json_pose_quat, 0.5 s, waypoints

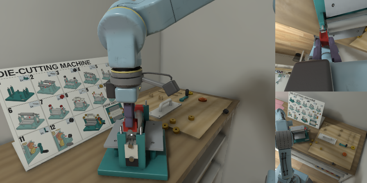R 453 243 162, 0 -1 -100, 56 -83 1, 19. Base. Camera 227 464 336, 64 -70 -32, -75 -66 -3
{"arm": {"position": [0.453, 0.243, 0.162], "rotation": [0.004, 0.955, 0.295, 0.000], "gripper": 0.019}, "base": [0.000, 0.000, 0.000]}

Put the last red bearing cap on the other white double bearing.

{"arm": {"position": [0.453, 0.242, 0.155], "rotation": [0.005, 0.955, 0.295, 0.003], "gripper": 0.013}}
